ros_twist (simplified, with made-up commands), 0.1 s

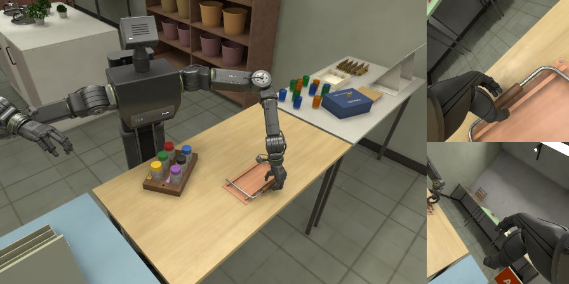R 400 -363 412, 38 32 -87, 67 55 50, 55, tips 12 6 104, 20 73 105, 5 73 105, -8 34 55, -18 33 50. L 518 367 33, -37 -9 -93, -90 -22 38, 34, tips 12 -16 104, 19 -62 106, 5 -63 105, -8 -34 56, -18 -33 50. Base. Camera 1184 -312 970, -68 40 -61, 49 87 2

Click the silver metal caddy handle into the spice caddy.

right_twist: {linear: {x: 0.000, y: 0.000, z: 0.000}, angular: {x: 0.00, y: 0.00, z: 0.00}}
right_gripper: {position: 0.054}
right_thumb: {thumb_x: 0.000, thumb_y: 0.000, thumb_z: 0.000}
right_index: {index_x: 0.000, index_y: 0.000, index_z: 0.000}
right_middle: {middle_x: 0.000, middle_y: 0.000, middle_z: 0.000}
right_ring: {ring_x: 0.000, ring_y: 0.000, ring_z: 0.000}
right_little: {little_x: 0.000, little_y: 0.000, little_z: 0.000}
left_twist: {linear: {x: 0.004, y: 0.006, z: -0.009}, angular: {x: 0.00, y: 0.00, z: 0.00}}
left_gripper: {position: 0.035}
left_thumb: {thumb_x: 0.000, thumb_y: 0.000, thumb_z: 0.000}
left_index: {index_x: 0.000, index_y: 0.000, index_z: 0.000}
left_middle: {middle_x: 0.000, middle_y: 0.000, middle_z: 0.000}
left_ring: {ring_x: 0.000, ring_y: 0.000, ring_z: 0.000}
left_little: {little_x: 0.000, little_y: 0.000, little_z: 0.000}
cmd_vel: {linear: {x: 0.000, y: 0.000}, angular: {z: 0.00}}
